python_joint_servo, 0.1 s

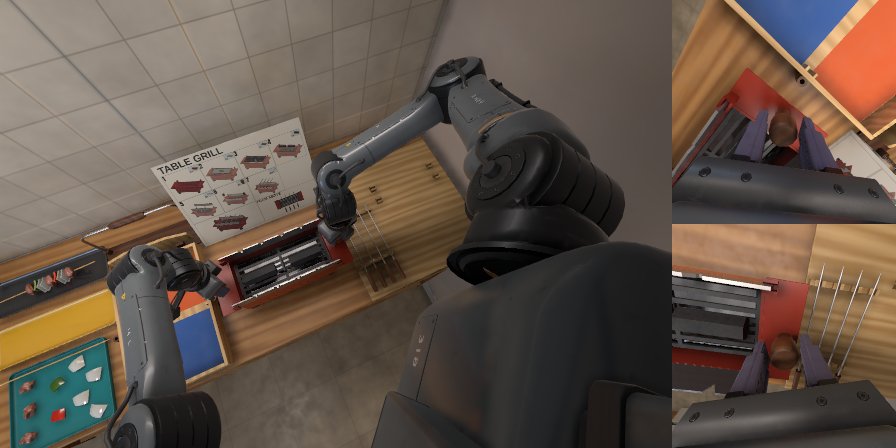R joints 22 64 -60 117 -69 -38 -26, 275 -306 141, 0 0 -100, -43 -90 0, 40. L joints 62 -15 -79 24 -70 -27 17, 524 -56 142, 0 0 -100, 97 -25 0, 40. Torso joints 785. Base. Head -69 69. Camera 180 -52 932, 13 -34 -93, -93 -36 0
right.servo_j([0.391, 1.109, -1.052, 2.047, -1.207, -0.656, -0.445])
right.gripper.move(0.040)
left.servo_j([1.075, -0.269, -1.386, 0.411, -1.220, -0.463, 0.300])
left.gripper.move(0.040)
torso.move(0.785)
base.move(0.000, 0.000, 0.000)
head.move(-1.200, 1.200)

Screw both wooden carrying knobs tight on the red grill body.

right.servo_j([0.420, 1.117, -1.090, 2.050, -1.194, -0.649, -0.884])
left.servo_j([1.049, -0.264, -1.276, 0.407, -1.215, -0.567, 0.682])
